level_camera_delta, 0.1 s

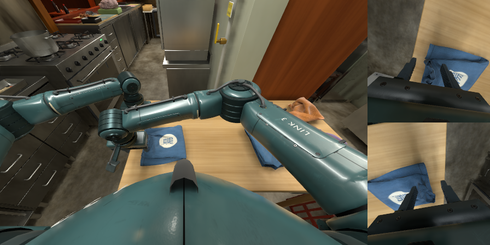R -182 427 236, -7 97 23, -99 -6 -9, 59. L -190 429 357, -4 100 -5, 100 4 9, 62. Base. Head 0 49. Camera 1307, 0 75 66, 100 0 0

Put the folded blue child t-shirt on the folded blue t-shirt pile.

R510505500499500494506 L512504497498500497504 B500500500 E500500
